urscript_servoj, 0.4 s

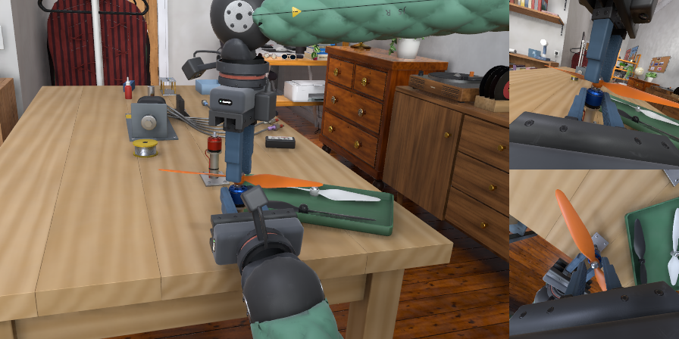R joints 96 10 -101 67 -81 82 -168, 929 84 116, 0 0 -100, 70 -72 0, 29. L joints 17 -8 -6 101 9 -19 166, 928 84 74, 97 -18 17, -18 -98 0, 28. Torso joints 587. Camera 349 353 341, 84 -43 -33, -44 -90 4
servoj([1.6794, 0.1822, -1.7690, 1.1737, -1.4130, 1.4396, -2.9408]) # right
rq_move(189) # right
servoj([0.3029, -0.1373, -0.1054, 1.7637, 0.1623, -0.3399, 2.9004]) # left
rq_move(191) # left
set_torso([0.587])

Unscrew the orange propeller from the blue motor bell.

servoj([1.7074, 0.1774, -1.8045, 1.1707, -1.3734, 1.4250, -2.2813]) # right
servoj([0.3040, -0.1385, -0.1041, 1.7629, 0.1577, -0.3396, 2.8977]) # left
rq_move(255) # left
